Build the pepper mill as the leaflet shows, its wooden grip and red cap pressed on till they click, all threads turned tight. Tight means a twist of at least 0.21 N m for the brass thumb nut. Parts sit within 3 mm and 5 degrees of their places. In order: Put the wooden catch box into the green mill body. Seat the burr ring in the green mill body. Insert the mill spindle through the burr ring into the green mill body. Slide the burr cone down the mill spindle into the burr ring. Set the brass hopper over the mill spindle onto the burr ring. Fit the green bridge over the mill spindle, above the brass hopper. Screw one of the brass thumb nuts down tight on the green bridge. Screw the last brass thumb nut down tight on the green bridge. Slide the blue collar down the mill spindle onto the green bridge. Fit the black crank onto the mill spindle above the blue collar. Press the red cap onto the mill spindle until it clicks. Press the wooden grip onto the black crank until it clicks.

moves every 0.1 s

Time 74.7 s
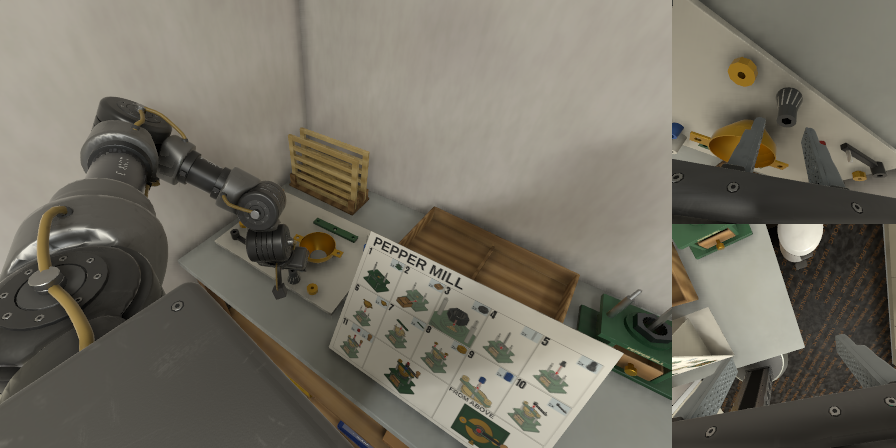C544 R647592255500600500575500433110e637511195 L472660373506590543401501513042e418562363 E542544

L499515500
L499506500500499500460e499508499
L499501500500500499460
L499500500500500500460
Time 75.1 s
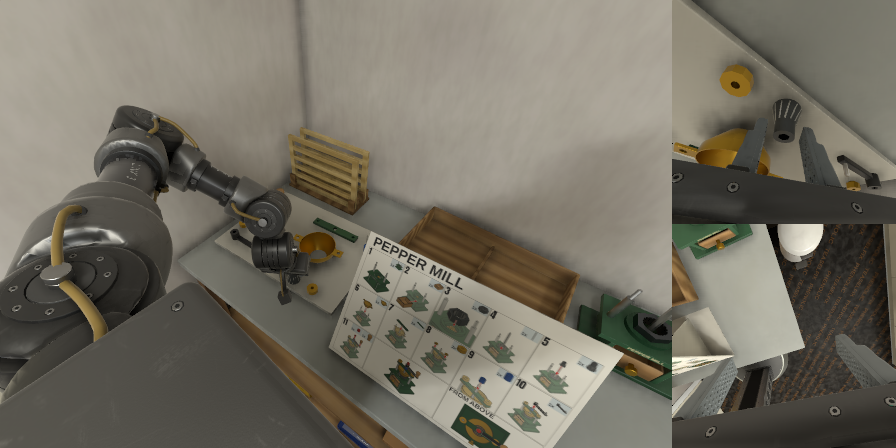C544 R647592255500600500575500433110e637510195 L472664373504590543400500509029e420565363 E542544

L501500500500500500471
hold
hold
hold
hold
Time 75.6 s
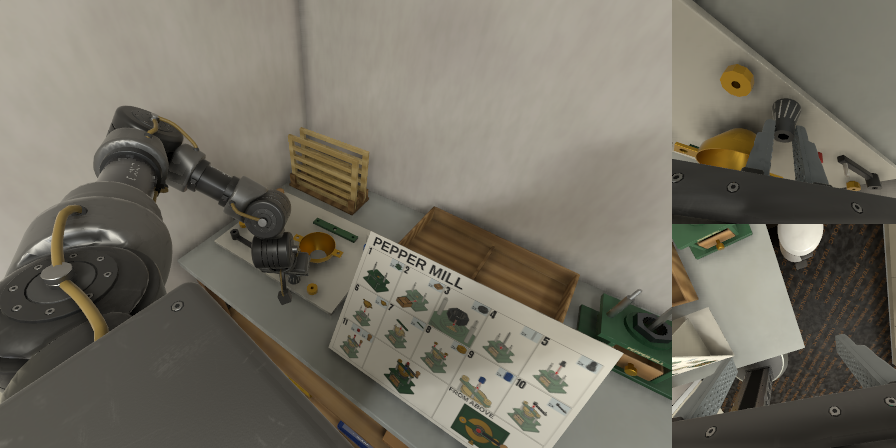C544 R647592255500600500575500433110e637511195 L472664373504590544400500509021e420565363 E542544

L500483500
L500465501
L501452504501499500500
L503448508501497501500
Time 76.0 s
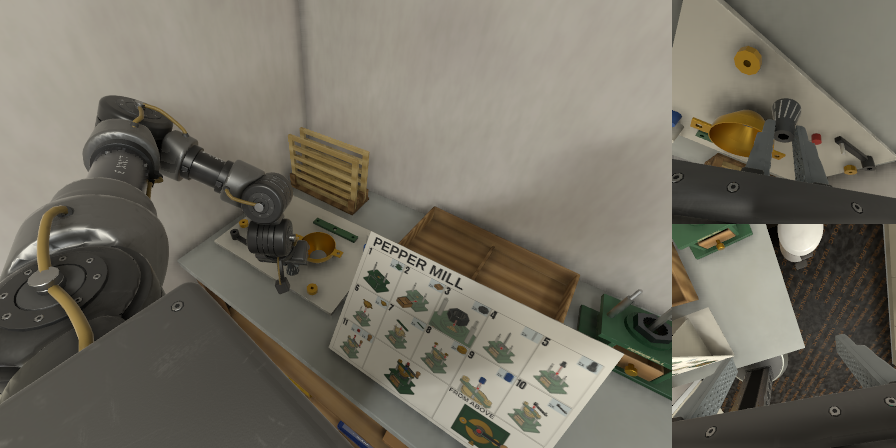C544 R647592255500600500575500433110e637510195 L472652374504590544400500509021e418559362 E542544

L506449517500493501500e511468505
L509453526500490500500e514465505
L510454531500489500500e515462503
L510455531500488500500e518461502
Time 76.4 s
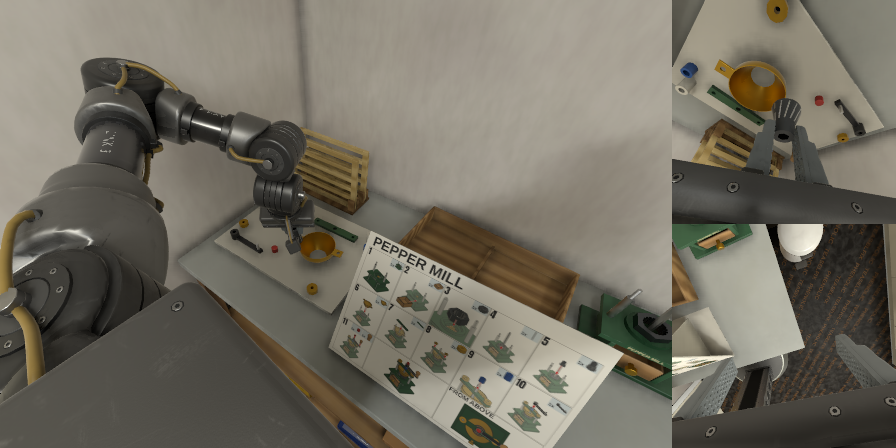C544 R647592255500600500575500433110e637510195 L475631384499590543400500497021e422545364 E542544

L510456530501488500500e518463501
L509457528501490500500e518462498
L507465522501492500500e515470497
L505475516501494500500
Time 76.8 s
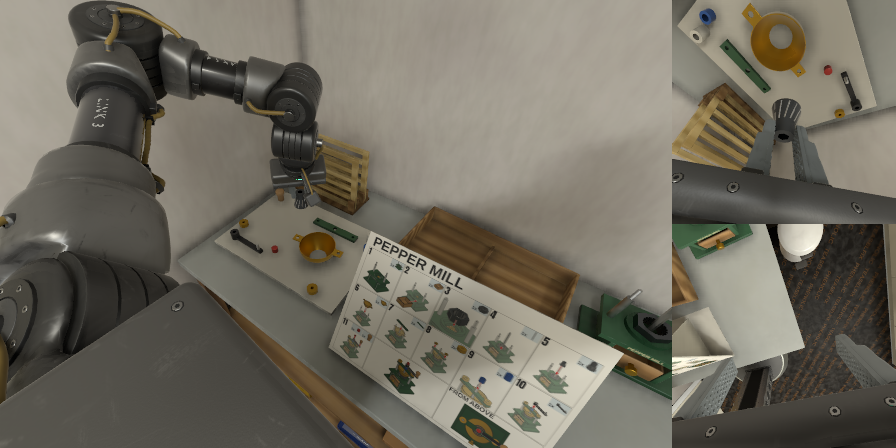C544 R647592255500600500575500433110e637510195 L479614395492590543402500481021e429530364 E542544

L503488508
L501496503500499500500
hold
hold
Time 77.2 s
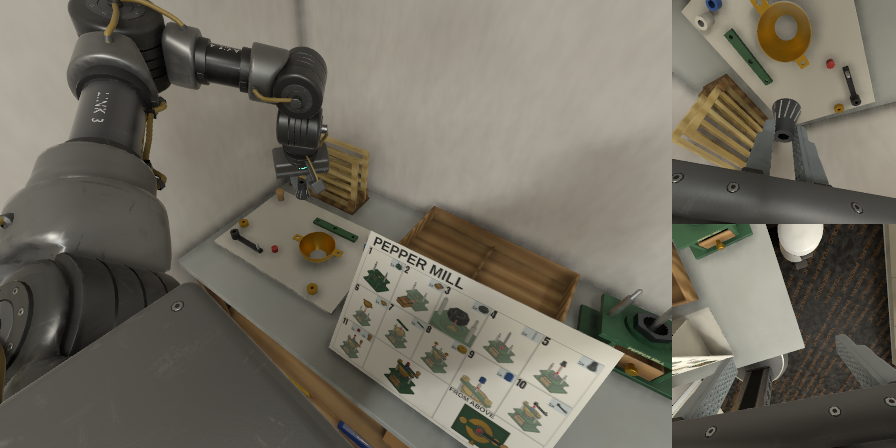C544 R647592255500600500575500433110e637510195 L479611398491590543402500478021e431528363 E542544

hold
B500500496
L500500499 B500500487
B500500476
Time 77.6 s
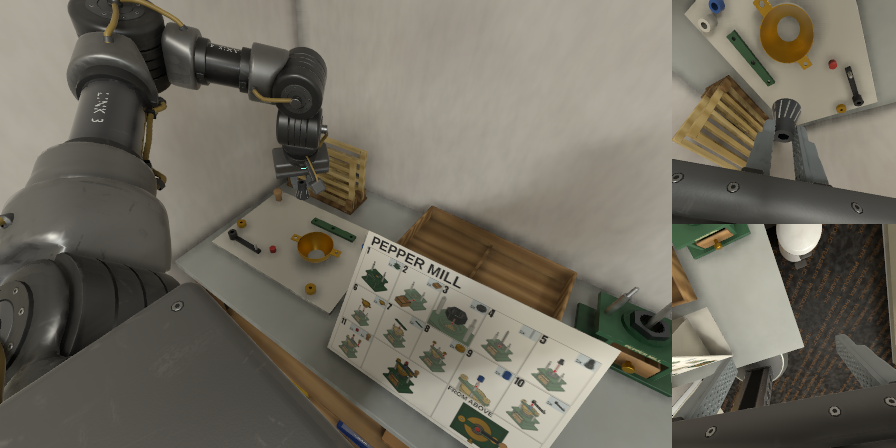C544 R647592255500600500575500433110e637510194 L479611398491590543402500478021e432528364 E542544

R501500498 L501499499 B500500467
L502498499 B500500459
L502498499 B500500451
R500500498 L502499499 B500500443
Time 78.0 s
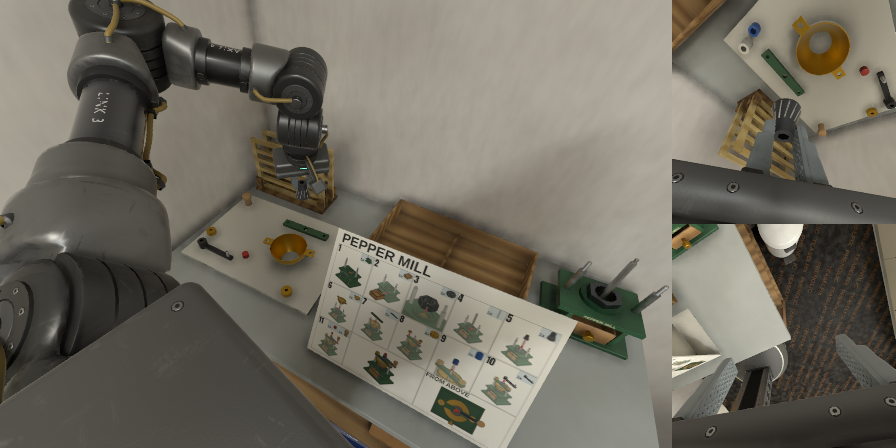C544 R647592255500600500575500433110e637510195 L480611398491590543402500478021e431528364 E542544

B500500438
B500500432
R501500499 B500500427
B500500423
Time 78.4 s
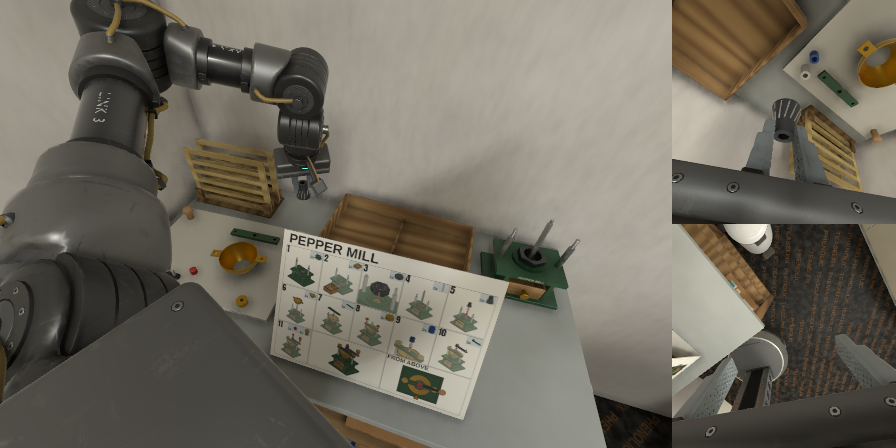C544 R647592254500600500575500433110e636510190 L480611397491590543402500478021e435528365 E542544

B500500420
L501499499 B500500420
B500500420
B500500421
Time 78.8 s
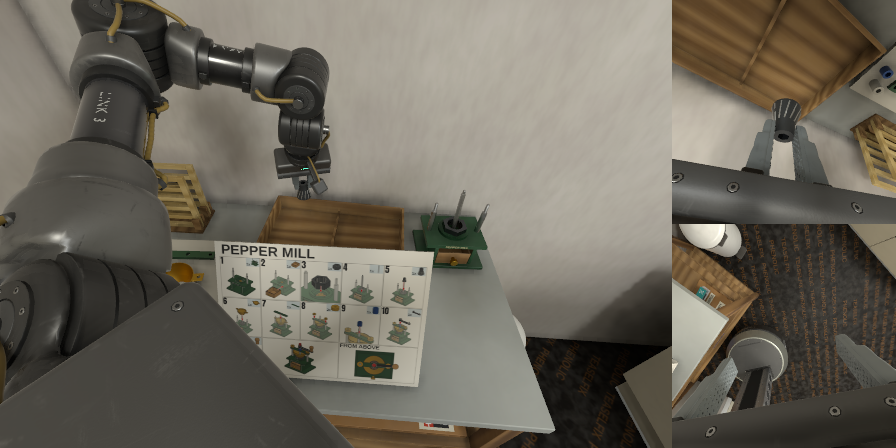C544 R647592254500600500575500433110e637510195 L480611398491590543402500478021e431528364 E542544

B500500423
B500500428
B500500431
L499499500 B500500436
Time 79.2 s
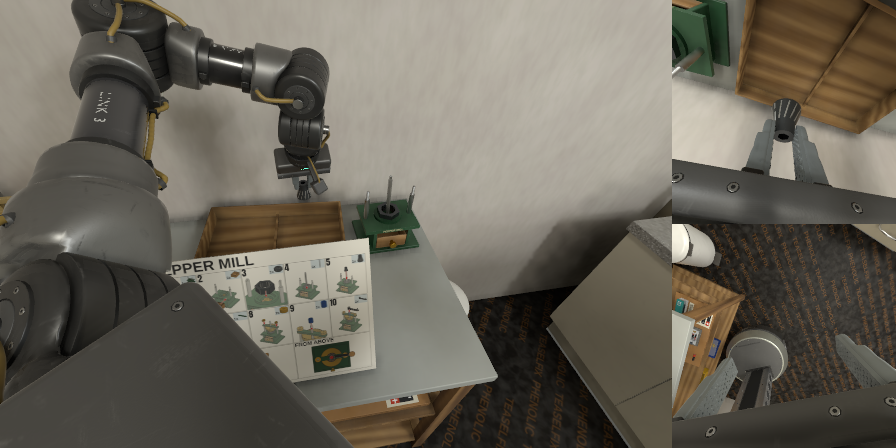C544 R647592254500600500575500433110e637510195 L480611398491590543402500478021e431528364 E542544

B500500442
B500500450
L498499499 B500500458
B500500466
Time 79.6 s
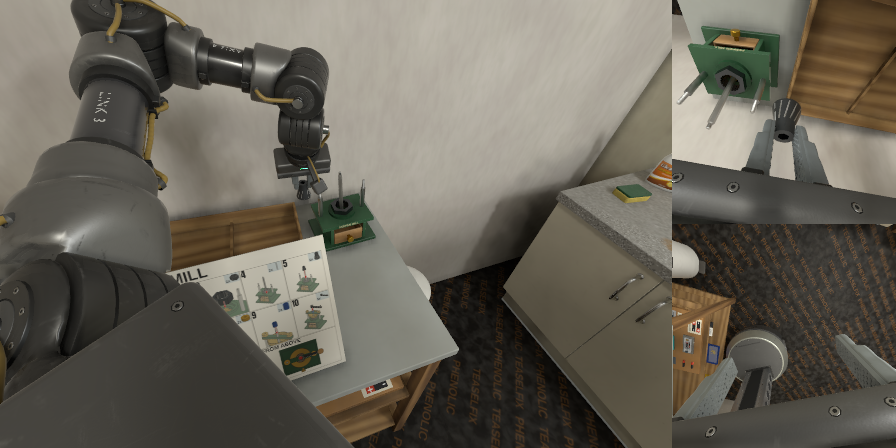C544 R647592254500600500575500433110e637510195 L480611398491590543402500478021e431528364 E542544

R499499501 B500500475
B500500485
R499500502 L498500500 B500500494
hold
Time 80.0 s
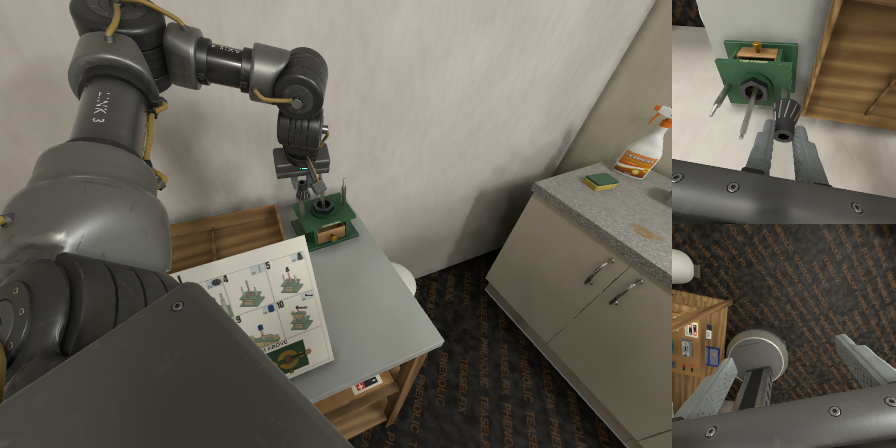C544 R647592255500600500575500433110e637510195 L479611397491590543402500478021e430528364 E542544

hold
hold
hold
hold
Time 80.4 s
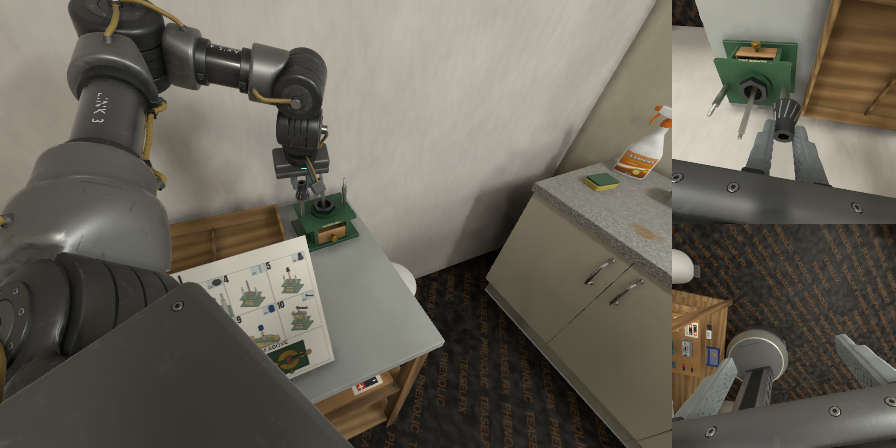C544 R647592255500600500575500433110e637510195 L479611397491590543402500478021e430528364 E542544

L503498509500496500500
L506497520500493500500
L508496528500490500500
L509496530500489500500
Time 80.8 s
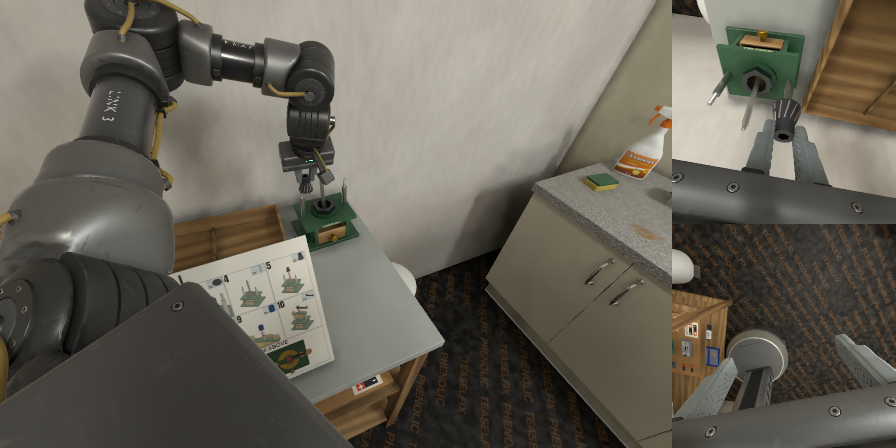C544 R647592255500600500575500433110e637510195 L482610405487590541405500469021e436528365 E542544

L508496526501491500500
L506496518501494500500
L502497509501496500500
hold
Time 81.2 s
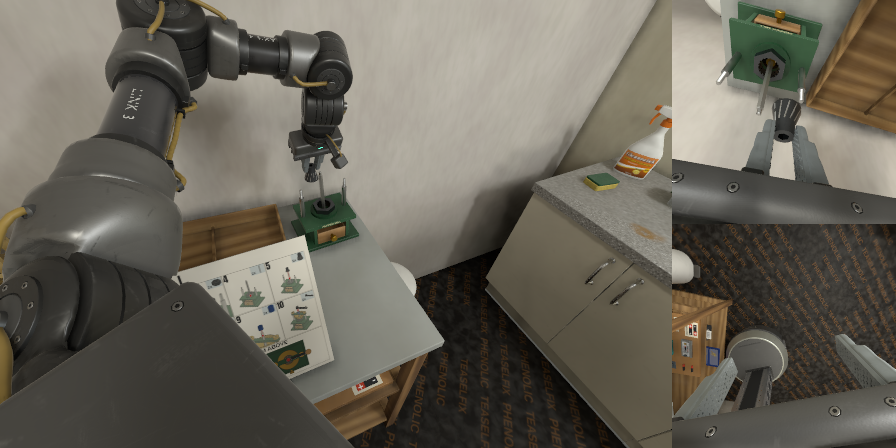C544 R647592255500600500575500433110e637510195 L484609413482590540409500459021e443528366 E542544

hold
hold
L506499509500501501500
L512500519
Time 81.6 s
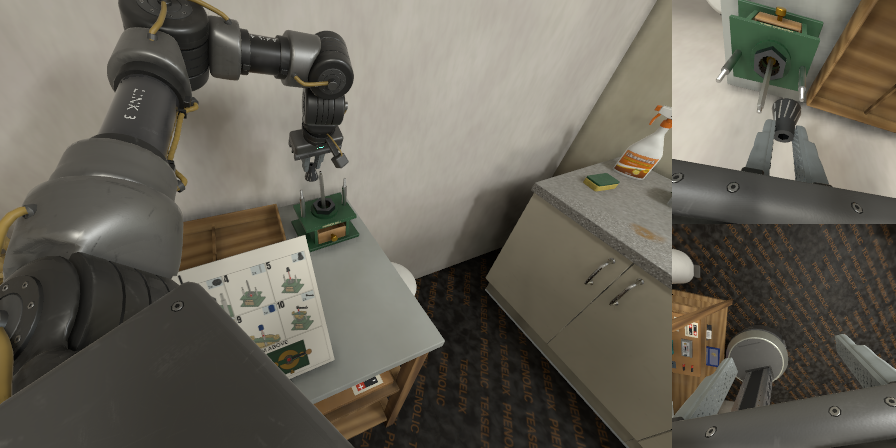C544 R647592255500600500575500433110e637510195 L485609415482590540409500459021e445528366 E542544

L513501522499501500500
L512502519500501500500
L506504511
L502506503
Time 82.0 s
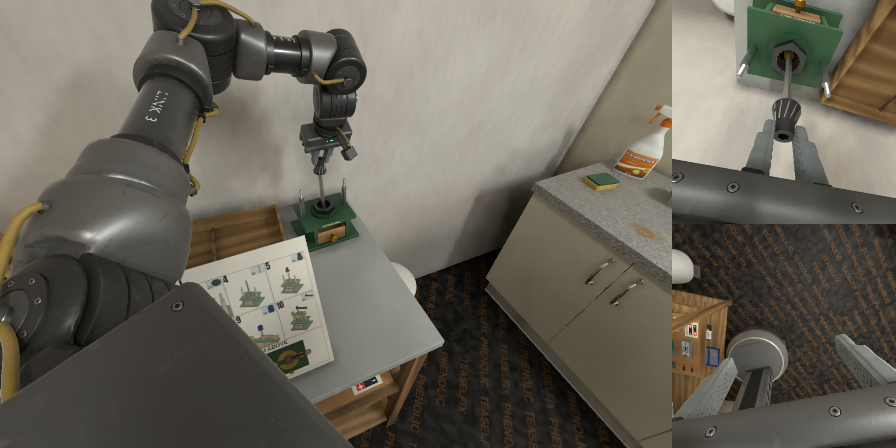C544 R647592255500600500575500433110e637510195 L489610422482590540408499460021e452529367 E542544

L502506500e504500500
L504506500
L505506500
L503507500
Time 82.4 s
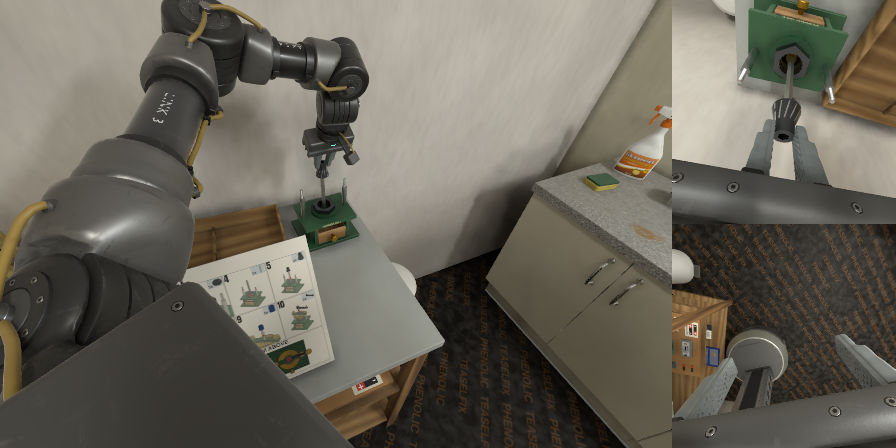C544 R647592255500600500575500433110e637510195 L491613423482590540408499460021e454530368 E542544

L501504500
hold
hold
hold
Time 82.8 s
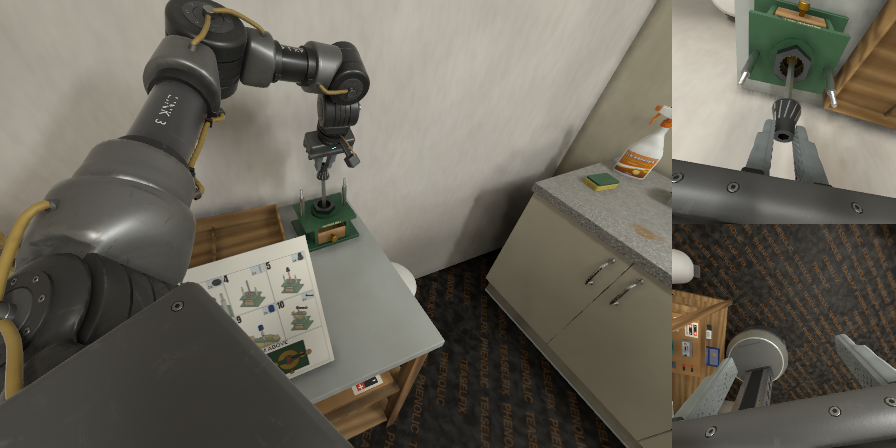C544 R647592255500600500575500433110e637510195 L491615423482590540408499460021e455531368 E542544

hold
hold
hold
L500499500
hold
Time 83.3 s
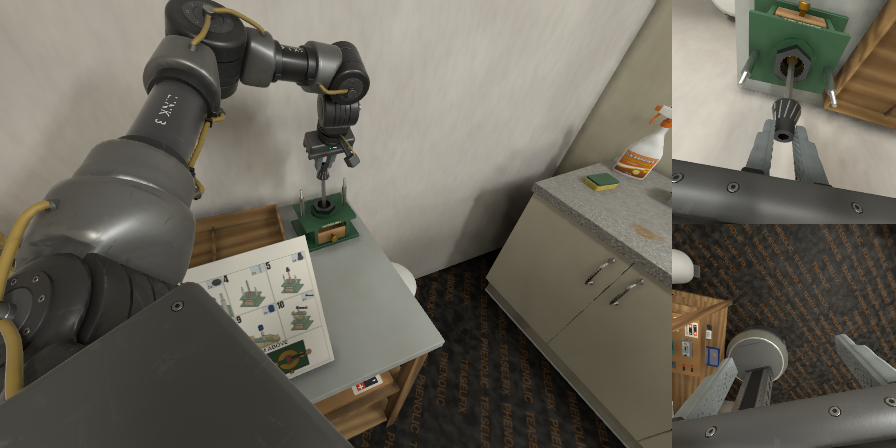C544 R647592255500600500575500433110e637510195 L491615423482590540408499460021e455531368 E542544

hold
L500512499
L500525499
L500532500
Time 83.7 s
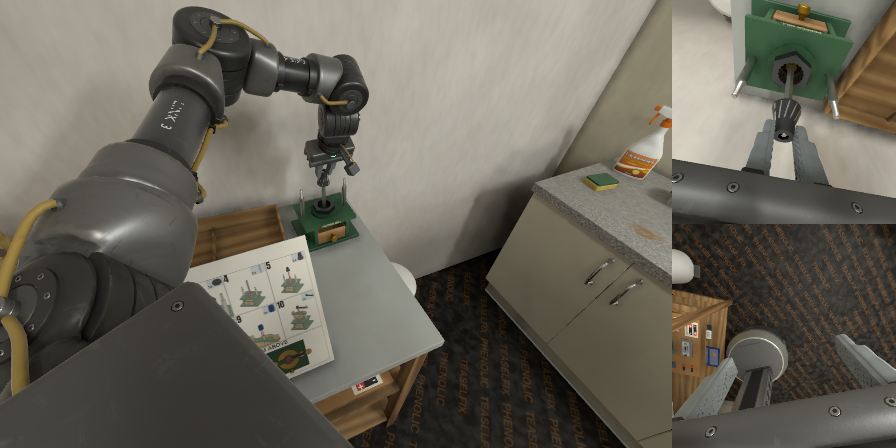C544 R647592255500600500575500433110e637510195 L491622423482590540408499460021e455534369 E542544

L500533500
L500533500e504523504
L500532499e501524503
L500531499
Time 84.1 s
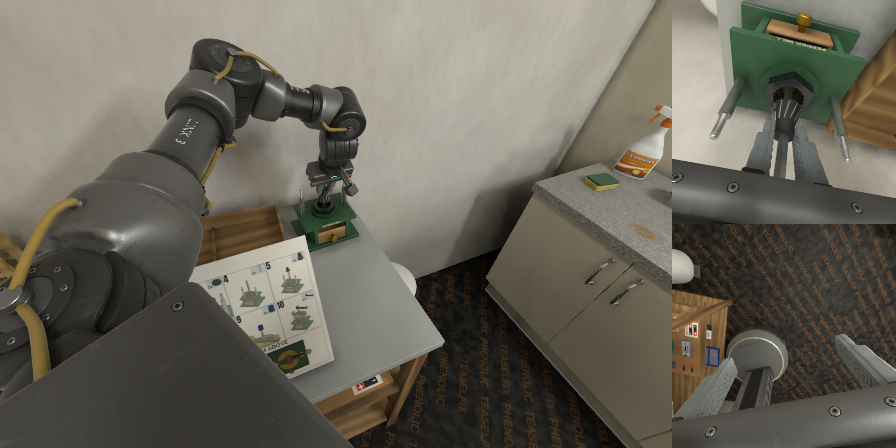C544 R647592255500600500575500433110e637510195 L491635423482590540408499460021e457544370 E542544

L500529499
L500522500e500520501
L500513500500500500515e499515501
L499506499e499506500
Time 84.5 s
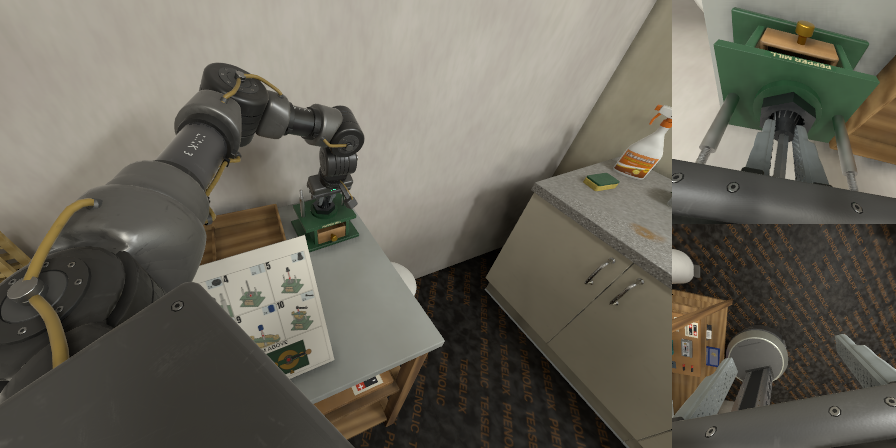C544 R647592255500600500575500433110e637510195 L491645423482590540408499460021e457552370 E542544

L500501499e498501499
hold
hold
hold
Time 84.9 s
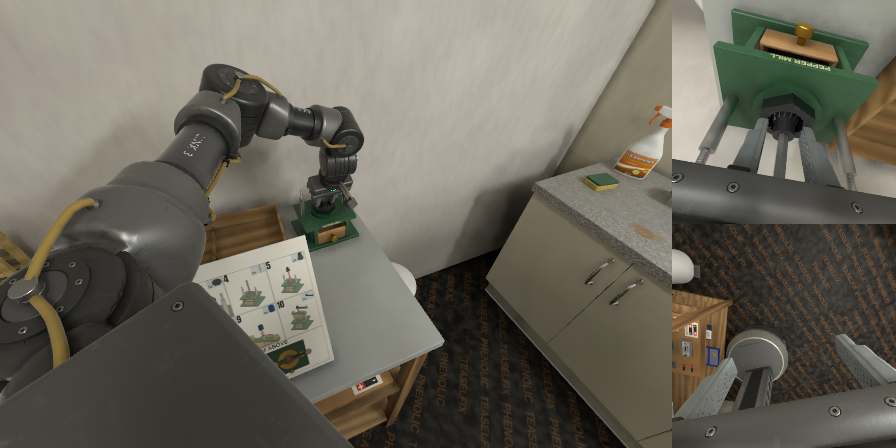C544 R647592255500600500575500433110e637510195 L491645423482590540408499460036e457552371 E542544

hold
L500485500
L500469500
L500457499
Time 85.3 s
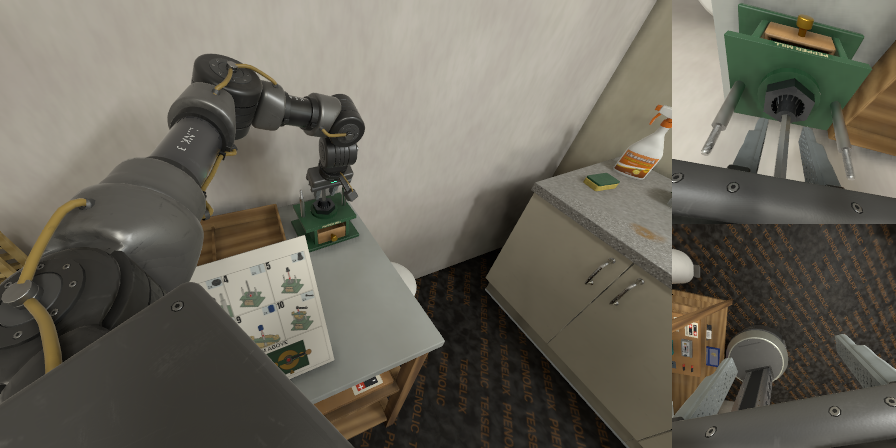C544 R647592255500600500575500433110e637510195 L491639423482590540408499460036e456548370 E542544

L500451499
L500449500
L500452500499499500500e499468495
L500463498495491498500e509469494
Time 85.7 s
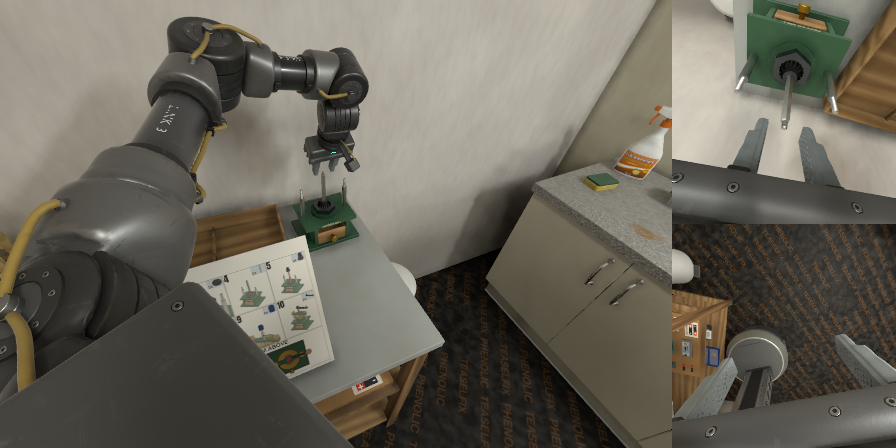C544 R647592255500600500575500433110e637511195 L491616423482590539409500459036e453537369 E542544

L500473497492485496500e516477495
L500486498493489497500
L500495500497496499500
hold
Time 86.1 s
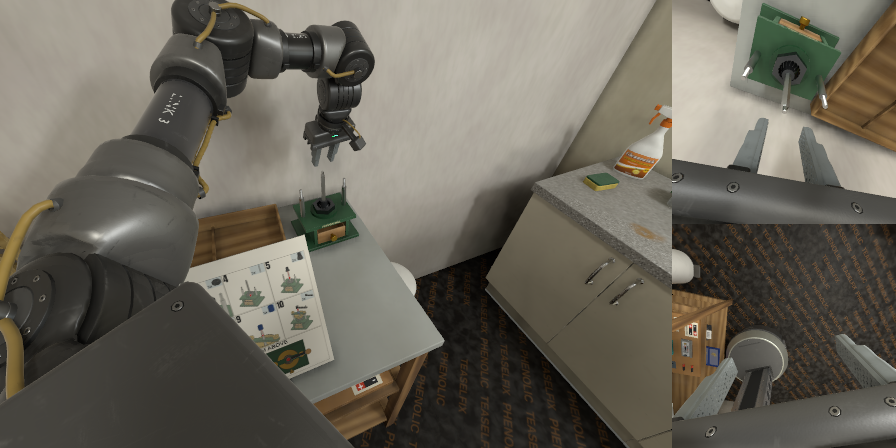C544 R647592255500600500575500433110e637510195 L491610422481594529415499447036e457530368 E542544

hold
hold
hold
B500500502
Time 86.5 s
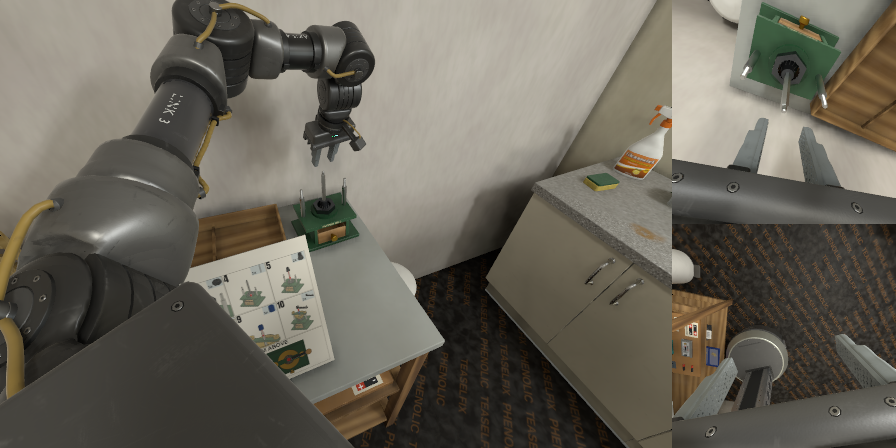C544 R647592255500600500575500433110e637510195 L491610422481594529415499447036e458530368 E542544

B500500509
B500500519
B500500530
R498499502 L497501501 B500500539
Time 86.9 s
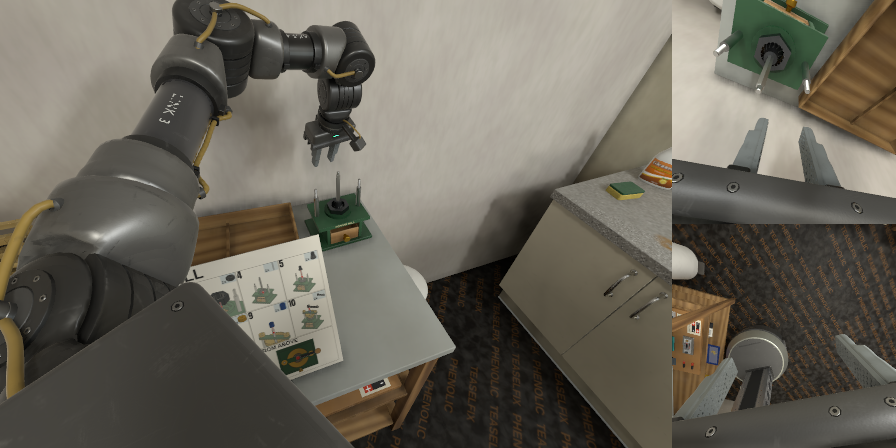C544 R647592255500600500575500433110e636510196 L491610422481594529415499447036e457530368 E542544

B500500548
B500500555
R499500501 L499500500 B500500562
B500500568
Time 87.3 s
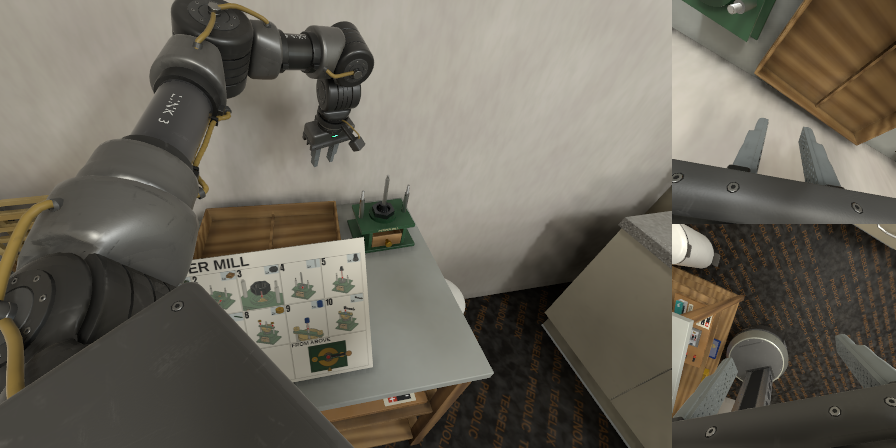C544 R647592255500600500575500433110e637510196 L490610422481594529415499447036e457530368 E542544

L498500500 B500500572
L498500500500499500500 B500500576
B500500578
B500500579
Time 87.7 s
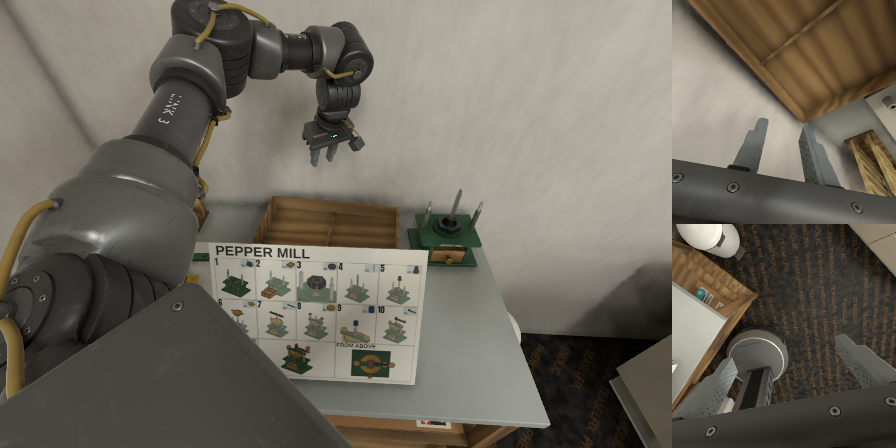C544 R647592255500600500575500433110e636510191 L490610422481594529416499446036e462530369 E542544

B500500580
B500500578
B500500575
B500500569
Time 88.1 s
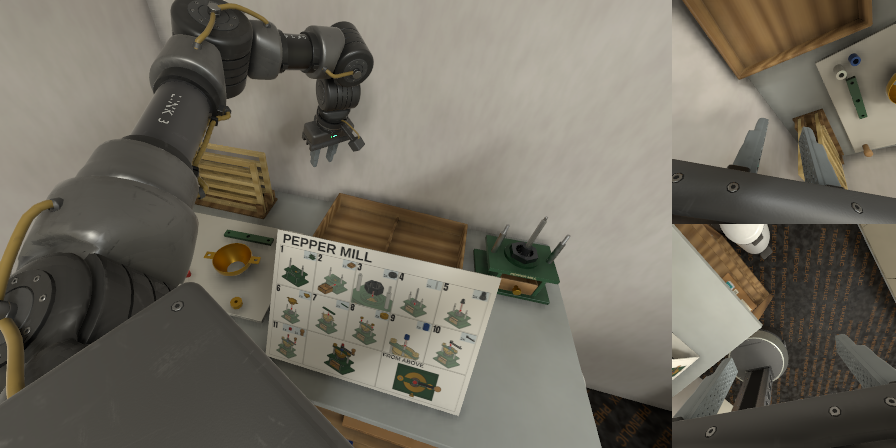C544 R647592255500600500575500433110e636510192 L490610422481594529416499446036e461530368 E542544

B500500565
L501499499 B500500558
B500500550
L502499499 B500500543
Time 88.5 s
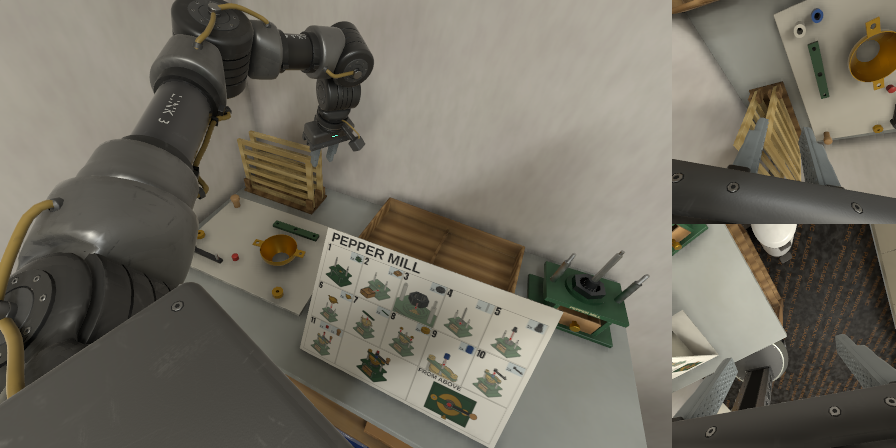C544 R647592255500600500575500433110e637510193 L490610422481594529416499446036e460530368 E542544

R501500499 B500500535
R501500498 B500500524
B500500514
R501500498 L502499499500501500500
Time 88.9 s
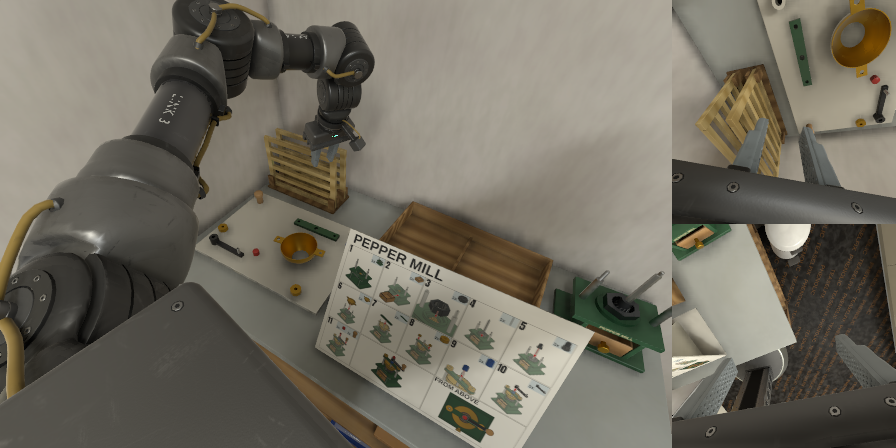C544 R647592255500600500575500433110e637510195 L491610422481594529416499447036e458530368 E542544

R501500498
hold
hold
hold
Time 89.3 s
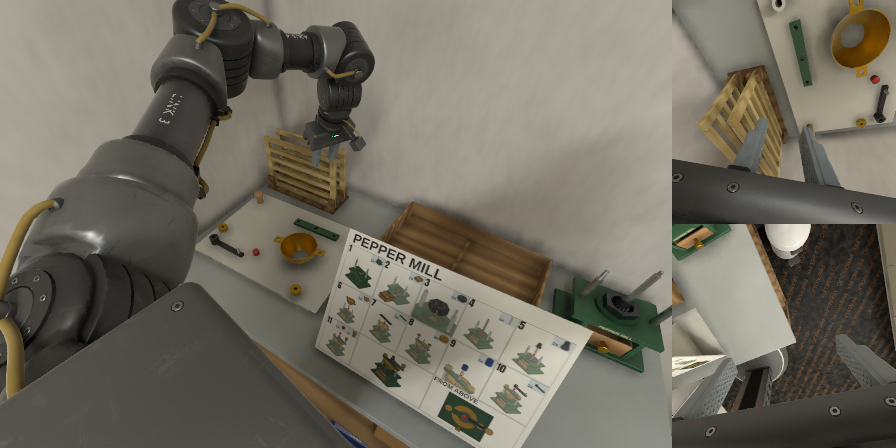C544 R647592255500600500575500433110e637510195 L491610422481594529415499447036e457530368 E542544

L495511493498496498519e496499500
L490524484496491497537e490504501
L487533478494487496500
L485540474493484494538
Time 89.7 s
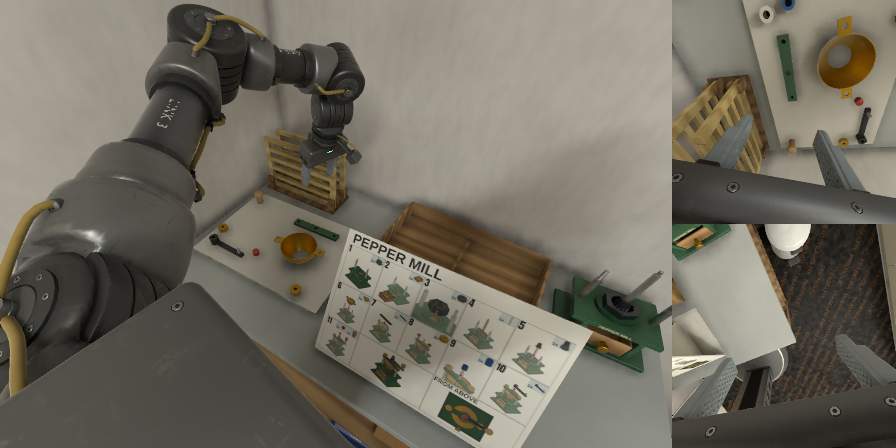C544 R647592255500600500575500433110e637510196 L487621415482596520424499435075e454533369 E542544

L483542473493484493500
L483543472493483493527
L484542472494483492500
L484542472494484492500
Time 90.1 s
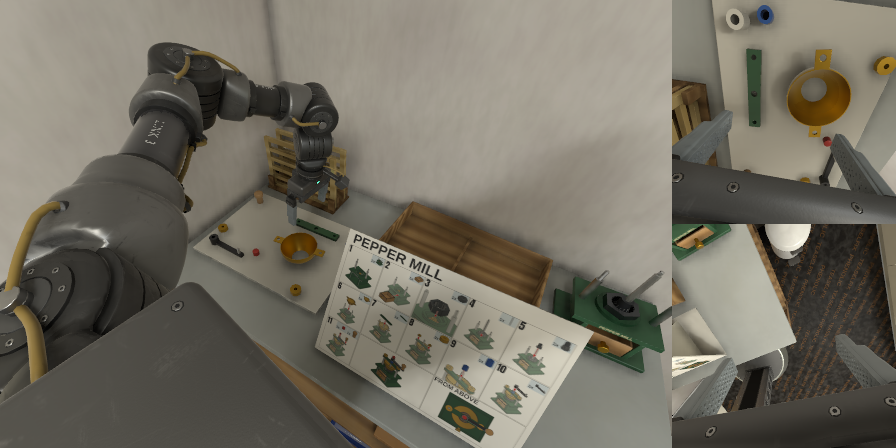C544 R647592255500600500575500433110e637510195 L480640403489599507443500418110e442544369 E542544

L485540473495485492500
L487537476496485492500e473519495
L490528482497488494500
L493518488498493496500
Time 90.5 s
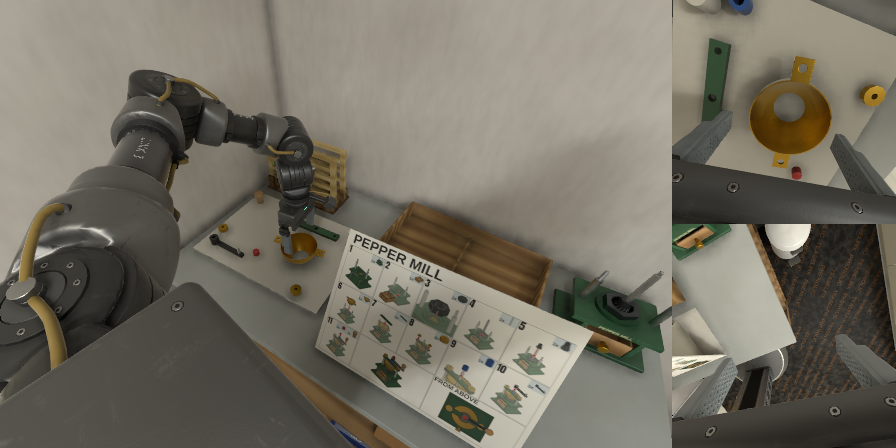C544 R647592255500600500575500433110e637510195 L475655394498600501460500408110e432553367 E542544

L496509493499496498500
hold
hold
hold
hold
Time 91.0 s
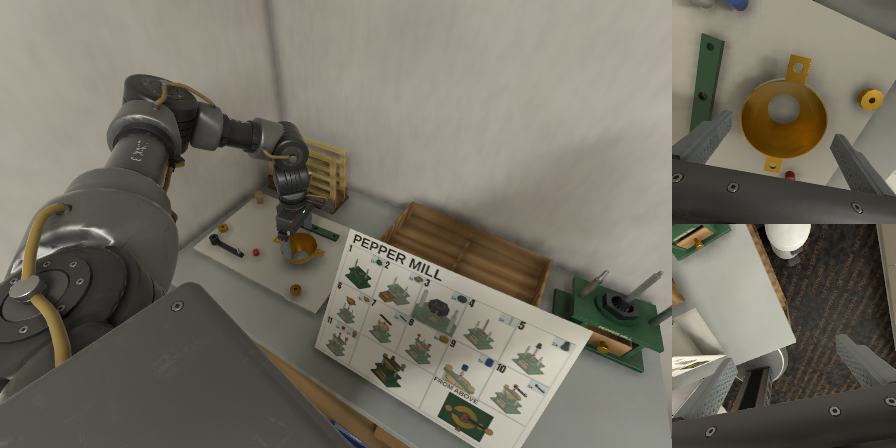C544 R647592255500600500575500433110e637511195 L474656393500600500462500408110e429554367 E542544

hold
L499500500
hold
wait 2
L500508500500501499500
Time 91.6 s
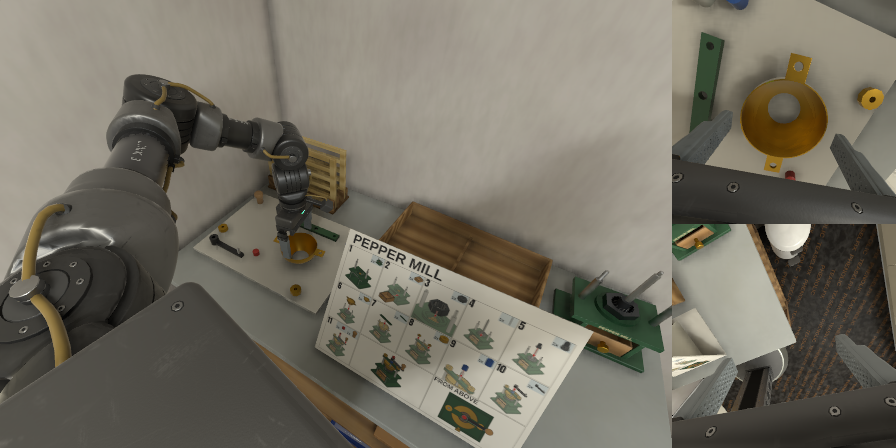C544 R647592255500600500575500433110e637511195 L474656393500600500462500408110e429554367 E542544

L500515500
L500515500
L500512500
L500507500
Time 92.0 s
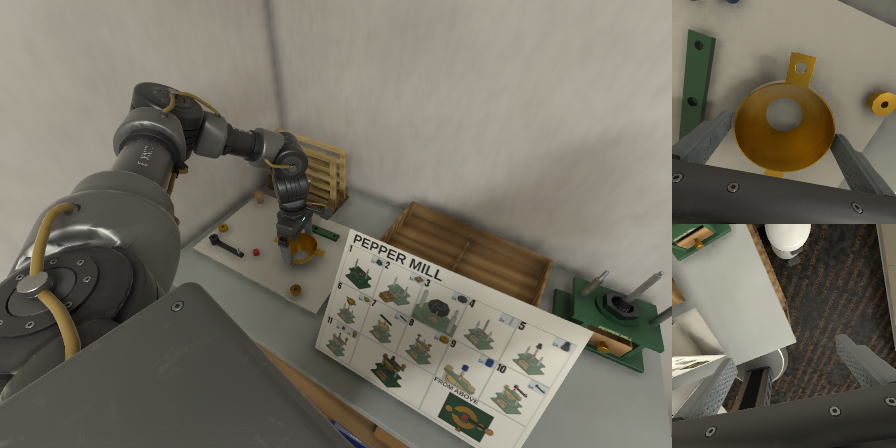C544 R647592255500600500575500433110e637510195 L474662393500600500461500408110e430557367 E542544

L500504500
hold
hold
L500499500500500500460
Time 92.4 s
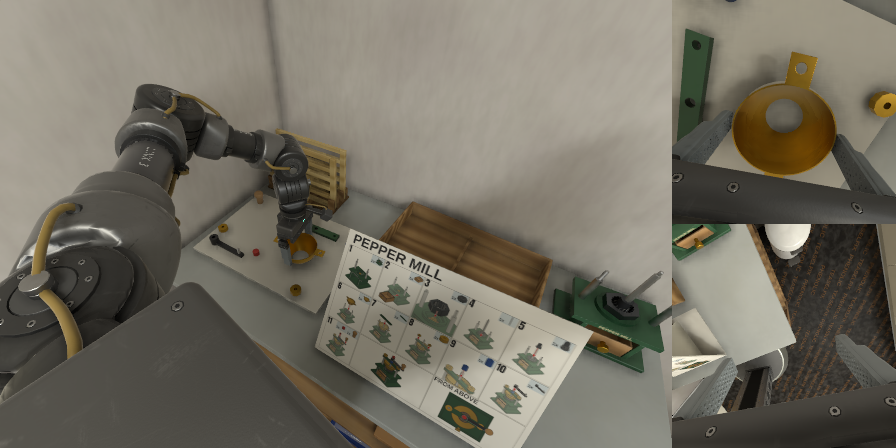C544 R647592255500600500575500433110e637510195 L474663393500600500461500408110e430558367 E542544

L500499500500500500460
L500500500500500500460
L500500500500500500490
L500500500500500500490
L500500500500500500490
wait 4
L500484502500498500500
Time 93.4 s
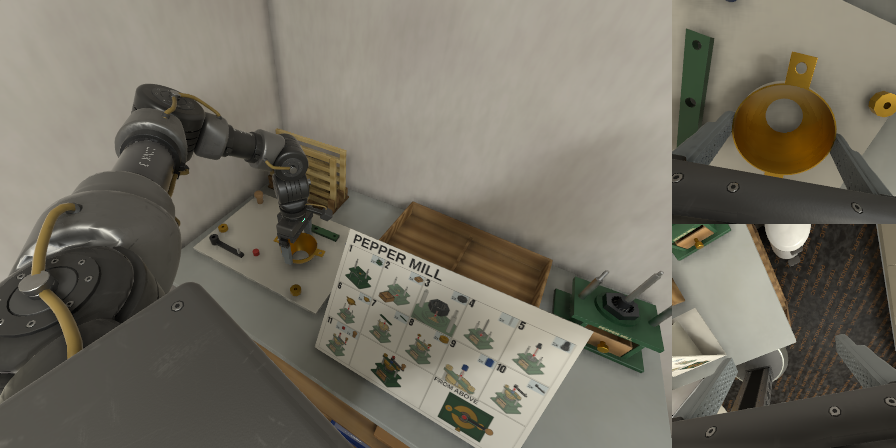C544 R647592255500600500575500433110e637510195 L474663393500600500461500408104e430558367 E542544

L500467506500496500500
L501457512499491500500
Re500501500 L500454517499487500500e500478500
L501453520500486500500
